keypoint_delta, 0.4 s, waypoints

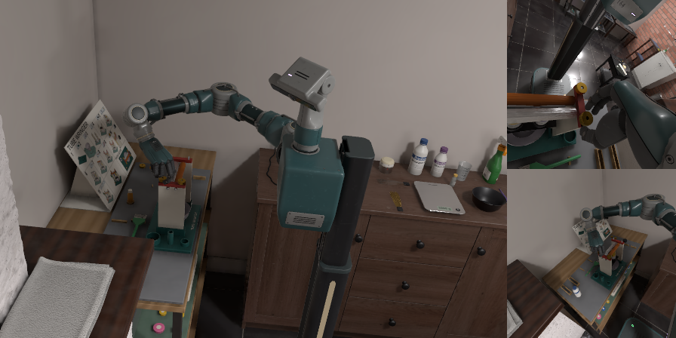R -209 933 1418, 1 100 -1, 82 -1 -58, 29, tips 15 25 124, 24 69 125, 6 69 126, -10 40 66, -22 39 60. Base. Camera 1194, 5 52 85, 99 -10 0

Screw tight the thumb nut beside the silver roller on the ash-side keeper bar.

R500502497488499461511499547t500500500i500500500r500500500l500500500 B500500500
